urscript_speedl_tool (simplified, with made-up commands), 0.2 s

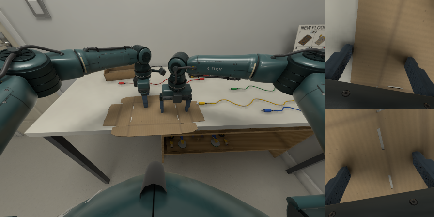R 53 361 371, 0 100 0, 100 0 6, 100. L -82 359 445, 0 100 -1, 5 -1 -100, 85. Base. Camera 1225, 0 69 72, 100 0 0

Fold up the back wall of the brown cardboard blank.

right: speedl(in_tool([0.000, 0.000, 0.000, 0.00, 0.00, 0.00]), a=5)
right: rq_move(23)
left: speedl(in_tool([-0.001, 0.002, 0.025, 0.00, 0.00, 0.00]), a=5)
left: rq_move(58)
set_base([0.000, 0.000, 0.00])
